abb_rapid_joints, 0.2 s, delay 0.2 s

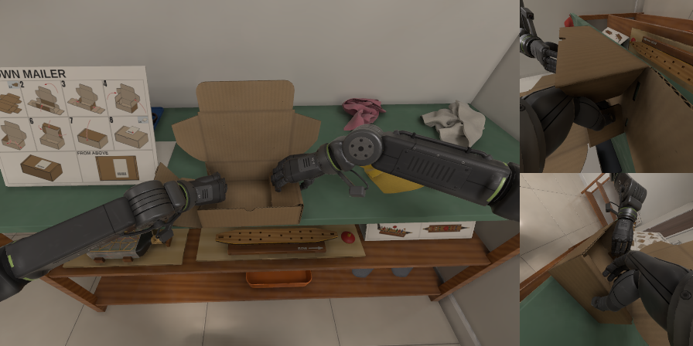R joints 77 51 -84 106 101 -44 -52, 506 -86 58, 30 14 -94, -7 99 13, 40, tips 13 13 105, 18 66 105, 3 66 106, -11 66 102, -23 67 92. L joints 46 51 -63 121 -147 42 149, 530 102 29, 79 7 -61, -6 100 3, 0, tips 12 -32 104, 16 -43 106, 4 -41 104, -10 -40 101, -23 -39 91. Torso joints 596. Base. Head -2 45. Camera 132 -3 488, 70 -2 -71, -3 -100 0
T_ROB_R: MoveAbsJ [77.2,50.7,-84.4,106.4,100.8,-43.8,-52.3], vmax, fine, tool0;
T_ROB_R: g_MoveTo 40.2;
T_ROB_R: Set_thumb [13.3,13.0,104.6];
T_ROB_R: Set_index [17.9,65.9,105.0];
T_ROB_R: Set_middle [3.5,65.7,105.5];
T_ROB_R: Set_ring [-10.7,65.8,102.5];
T_ROB_R: Set_little [-23.3,67.5,91.6];
T_ROB_L: MoveAbsJ [46.2,50.8,-63.2,120.6,-147.3,42.0,148.9], vmax, fine, tool0;
T_ROB_L: g_MoveTo 0.0;
T_ROB_L: Set_thumb [12.1,-31.6,103.8];
T_ROB_L: Set_index [15.9,-43.2,105.7];
T_ROB_L: Set_middle [3.6,-41.3,104.3];
T_ROB_L: Set_ring [-9.7,-40.2,101.0];
T_ROB_L: Set_little [-23.4,-39.5,91.0];
Set_torso [596.0];
Set_base [0.0,0.0,0.0];
Set_head [-1.7,45.3];

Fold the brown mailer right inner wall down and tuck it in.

T_ROB_R: MoveAbsJ [77.5,51.5,-87.2,109.7,89.4,-39.8,-46.8], vmax, fine, tool0;
T_ROB_R: g_MoveTo 37.8;
T_ROB_R: Set_thumb [12.3,13.4,104.6];
T_ROB_R: Set_index [16.9,67.0,105.8];
T_ROB_R: Set_middle [3.5,60.6,105.5];
T_ROB_R: Set_ring [-10.7,59.8,102.5];
T_ROB_R: Set_little [-23.3,61.9,91.6];
T_ROB_L: MoveAbsJ [43.4,50.7,-61.7,120.2,-149.9,40.3,148.2], vmax, fine, tool0;
T_ROB_L: Set_thumb [17.1,-62.1,86.8];
T_ROB_L: Set_index [15.9,-24.7,95.7];
T_ROB_L: Set_middle [4.1,-33.8,100.3];
T_ROB_L: Set_ring [-9.6,-39.9,100.8];
T_ROB_L: Set_little [-23.2,-39.3,91.0];
Set_base [0.2,0.1,0.0];
Set_head [-1.6,45.3];
